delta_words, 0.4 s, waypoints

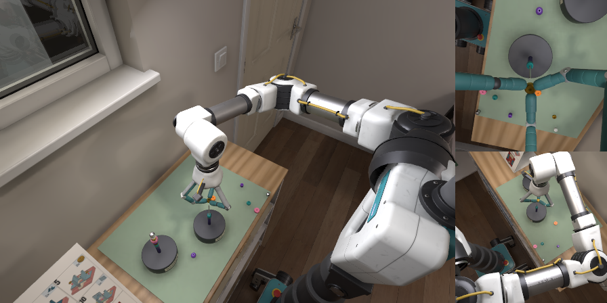R -31 724 417, 0 100 0, -71 0 71, 11, tips 0 -13 167, 9 5 168, -11 6 167. Camera 1763, 3 75 66, 100 -4 0

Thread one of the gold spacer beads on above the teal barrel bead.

R left 1 down 5 near 4 tipaway 0 close 11t500502499i497498499m503498499
